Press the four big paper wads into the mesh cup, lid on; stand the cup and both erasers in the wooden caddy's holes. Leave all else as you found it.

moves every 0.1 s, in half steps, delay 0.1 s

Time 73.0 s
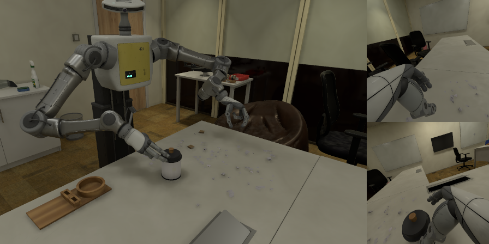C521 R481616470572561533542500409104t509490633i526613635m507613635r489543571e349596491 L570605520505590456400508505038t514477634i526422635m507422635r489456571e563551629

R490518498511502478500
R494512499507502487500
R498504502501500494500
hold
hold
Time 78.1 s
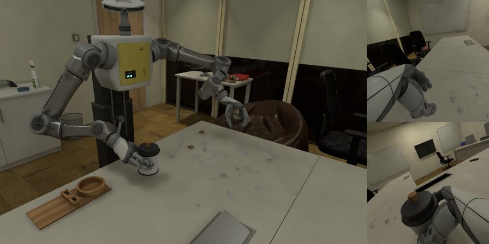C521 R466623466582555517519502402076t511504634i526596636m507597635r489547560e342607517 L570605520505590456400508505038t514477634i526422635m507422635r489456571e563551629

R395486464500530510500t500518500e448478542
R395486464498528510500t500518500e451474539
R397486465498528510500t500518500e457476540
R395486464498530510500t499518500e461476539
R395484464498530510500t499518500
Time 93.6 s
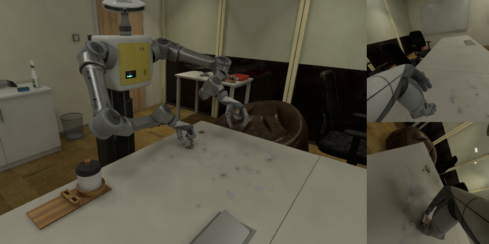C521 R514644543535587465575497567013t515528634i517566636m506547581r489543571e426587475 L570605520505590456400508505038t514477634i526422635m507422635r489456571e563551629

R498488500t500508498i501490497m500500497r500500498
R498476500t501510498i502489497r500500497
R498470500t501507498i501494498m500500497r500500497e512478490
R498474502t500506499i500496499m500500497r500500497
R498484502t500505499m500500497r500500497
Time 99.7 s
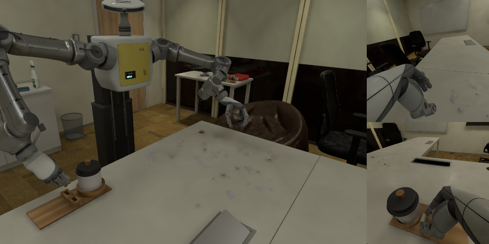C521 R398629435518584551573523436012t515529634i517565636m507549568r489546561e341513467 L570605520505590456400508505038t514477634i526422635m507422635r489456571e563551630

R500514502t501505499i501494498
Rt501504499i501495498m500500502r500499501
Rm500499503r500499502
Rr500499503
Ri500495499m500499502
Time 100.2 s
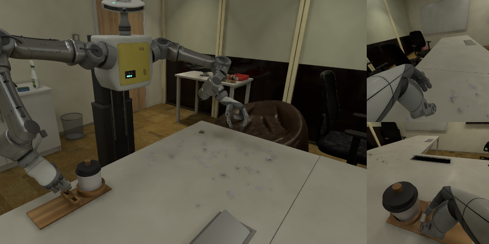C521 R398632435518585550573523436012t515528634i517565635m507548570r489545562e342514466 L570605520505590456400508505038t514477634i526422635m507422635r489456571e563551630

hold
hold
hold
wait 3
R501502504
R503506505498502498500
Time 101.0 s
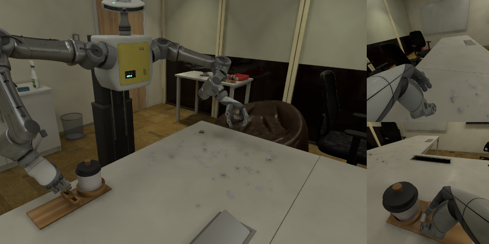C521 R398632435518585550573523436012t515529634i517565636m507547571r489545564e342514466 L570605520505590456400508505038t514477634i526422635m507422635r489456571e563551629

R504506503
R502504502
R505502503
R508500502500500500500e496512501
R504498499505500495500e487528503
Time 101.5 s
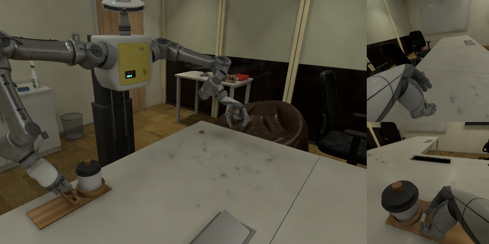C521 R400634435519585550573522435012t515529634i517565636m507547571r489545564e342516466 L570605520505590456400508505038t514477634i526422635m507422635r489456571e563551629

R498500500511502488500e480542506
R494504499514504480500e468558516
R491504496515506477500t501506499e458574524
R487506495513506474500t501508498i501494498e460580525 Le500502500
R485508495514504472500t501509498i501493498m500501499r500500499e471588523
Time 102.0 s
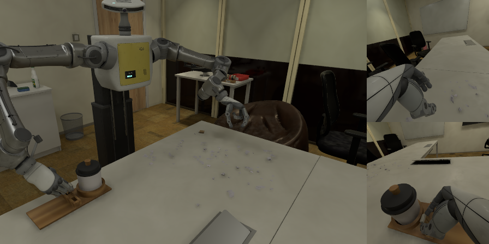C521 R400634434530576557574519436012t515528634i517565636m507547571r489545564e335527469 L570605520505590456400508505038t514477634i526422635m507422635r489456571e563551630

R487510495517504469500t501510498i501492498m500501498r500501498e479598524
R486512497517504467500t501510498i502490497e487604526
R488514500515502468500t501511497i502489496m500501498r500501498e497598524
R492514500511500476500t501511497e507582518
R498508502508500483500t501509498i501491497e510556510
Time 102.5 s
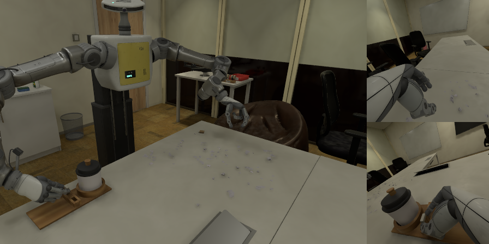C521 R396636433550557565576507435011t515529634i517565636m507548569r489546562e330550476 L570605520505590456400508505038t514477634i526422635m507422635r489456571e563551630

Rt500506499i500495499e507530504
Rt500505499i500496499m500499501r500500501
R499498504t500505499m499499502r500499502
Rt500505499m499499503
R500498502t500505499r500499502
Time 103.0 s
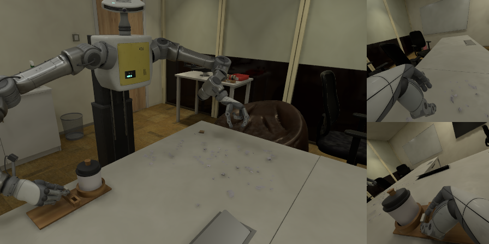C521 R396638433554551567576504435012t515529634i517566636m507548570r489546562e330558478 L570605520505590456400508505038t514477634i526422635m507422635r489456571e563551630

Rt500504499m500500501
Rt500502500i500498500r500501500
R499500504t500499500i500501500m500500499r500500499e499510506
Rr500500499e498516508
R500500502t500499500
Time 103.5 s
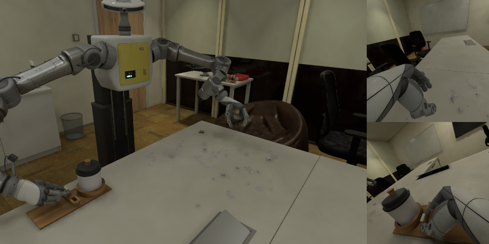C521 R396638433554551567576504435014t515528634i517567636m507548571r489546563e330559479 L570605520505590456400508505038t514477634i526422635m507422635r489456571e563551630

Rt500499500i500501500
Rt500498500i500503500e499512506
Rt499495500i499507500m500500502r500500502
Rt499495500i499509500m500501504r500499505e498512508
R499484504m500500505r500499506e492506511
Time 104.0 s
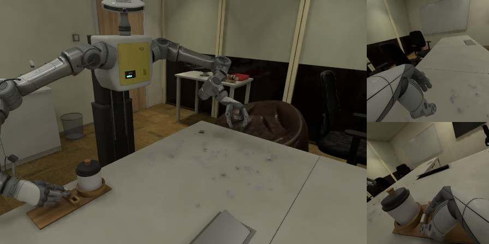C521 R396638433554551567576504435020t514524634i516572636m507548571r489545564e329561480 L570605520505590456400508505038t514477634i526422635m507422635r489456571e563551630

R499470504t500499500m500501504r500499505e485496513
R500464502t500501500m500500502r500499504e486490509
R502468502t500503500m500500502e491490504
R501480504m500500502e496496501
R500490502m500500502r500500501e500500502
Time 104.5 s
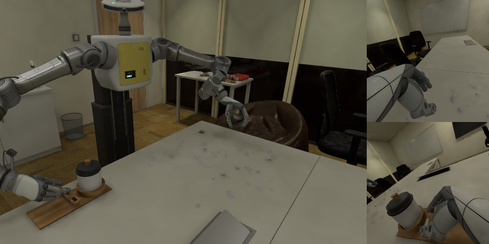C521 R396632433554551566576504435023t514524634i516577636m507548576r489544571e326559483 L570605520505590456400508505038t514477634i526422635m507422635r489456571e563551630

Rm500500502
hold
Rm500500502
Re497522514
Rm500499501e496552530
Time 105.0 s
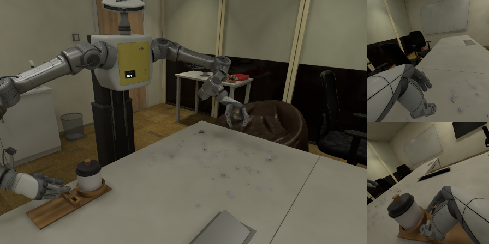C521 R396631433554551567576504435022t514525634i516577636m507548579r489544571e325560484 L570605520505590456400508505038t514477634i526422635m507422635r489456571e563551630

Re498568538
Re506574540
Re514578540
Re525580538
Re536580534
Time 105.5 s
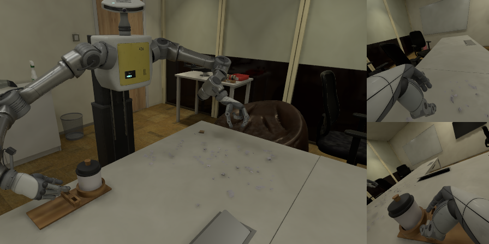C521 R396631433554551566576504435021t514525634i516577636m507547580r489544571e327580495 L570605520505590456400508505038t514477634i526422635m507422635r489456571e563551630

Re547580530
Re541558519
hold
hold
hold
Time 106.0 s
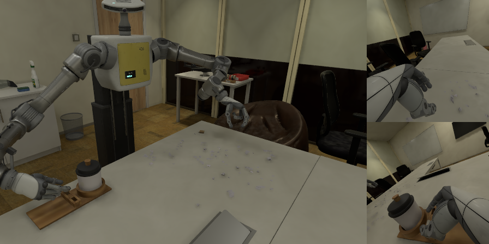C521 R396631433555551566576504435021t514525634i516577636m507547580r489544571e334592499 L570605520505590456400508505038t514477634i526422635m507422635r489456571e563551629

R500470502495496497500t499497500i500503499 L520490514500496500500t499504500i500496500m500497500
R501440504489492496500t499494500i500506500 L541480529500492500500t499507500i500493500m500493500
R509414508485486495500t499493500i500507500 L561472541500488500500t498510500i500490500m500490500e507472534
R521400515481480492500 L573466550500486500500t498511500i500489500m500489500e507468536
R540400523477478491500 L581462551500484500500t499509499i500491500m500491500e506466542
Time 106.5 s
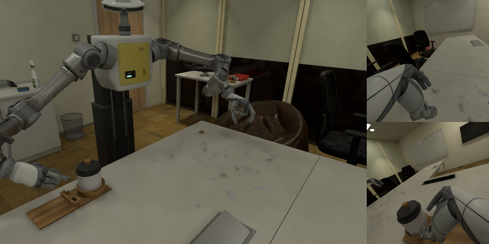C521 R398615434550557566582494443031t513518634i516584636m507547580r489544571e330587498 L582600527508590457400508497058t513486634i526412635m507412635r489456571e564546636

R559412532475476491500 L583464554500484500500e505464538
R575434542476476489500 L583464554500484500500t500503500
R588454549476478489500 L585462554500484500500
R598474551478480489500 L585460554500484498500
R599488553482480490500 L583462554500484498500e499474524
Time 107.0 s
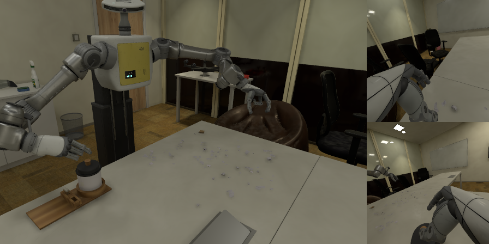C521 R418600444541568561591476465032t513518634i516584636m507547580r489544571e334589496 L606590541514590459402508483069t512492634i526407635m507407635r489456571e565538646

R599496553481482492500 L577464551498484500500e500472518
R599498555481484492500 L574466548498484500500e499478516
R598498559482484490500 L557474538500488498500e501484506
R598496561482482490500 L539480526500492498500e499490504
R595498564481482492500 L518490514
